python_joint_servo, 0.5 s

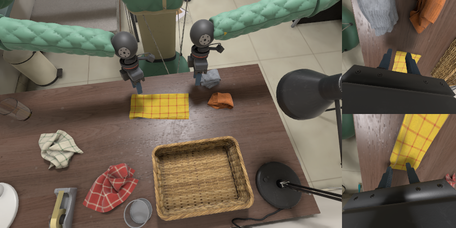R joints 92 44 -108 132 -112 77 -28, 579 -105 89, 21 1 -98, 85 49 19, 37. L joints 94 51 -110 137 65 -76 -1, 561 161 94, 23 -1 -97, 97 -1 23, 37. Torso joints 589. Base. Camera 997 16 740, -40 2 -92, 9 100 -1
right.servo_j([1.612, 0.768, -1.877, 2.310, -1.961, 1.336, -0.483])
right.gripper.move(0.037)
left.servo_j([1.640, 0.898, -1.915, 2.387, 1.135, -1.323, -0.022])
left.gripper.move(0.037)
torso.move(0.589)
base.move(0.000, 0.000, 0.000)

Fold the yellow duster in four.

right.servo_j([1.636, 0.701, -1.875, 2.215, -1.816, 1.319, -0.888])
right.gripper.move(0.041)
left.servo_j([1.666, 0.965, -1.900, 2.363, 1.275, -1.331, -0.130])
left.gripper.move(0.040)
